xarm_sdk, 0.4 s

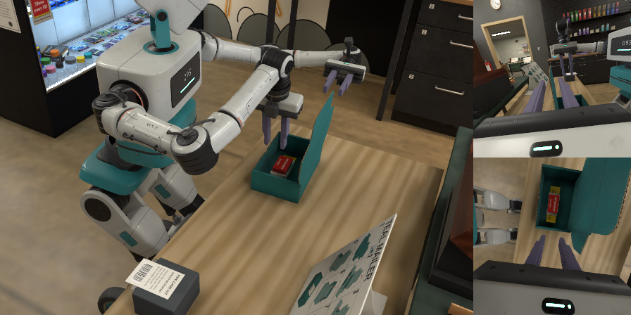R 438 -63 219, 2 18 -98, 100 -10 1, 36. L 549 201 272, -10 -100 0, -100 10 0, 36. Base. Camera 647 -1099 939, -24 77 -60, 95 32 4
right.set_servo_cartesian([437.8, -62.8, 218.6, 179.6, -10.4, 84.5])
right.set_gripper_position(238)
left.set_servo_cartesian([548.7, 200.6, 272.1, -89.3, -89.9, 173.8])
left.set_gripper_position(237)
base.move(0.0, 0.0, 0.0)

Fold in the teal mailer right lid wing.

right.set_servo_cartesian([505.8, -111.4, 233.1, 179.8, -16.3, 84.5])
left.set_servo_cartesian([549.0, 200.7, 271.8, -99.6, -89.9, 184.1])
base.move(-0.1, -0.1, 0.0)
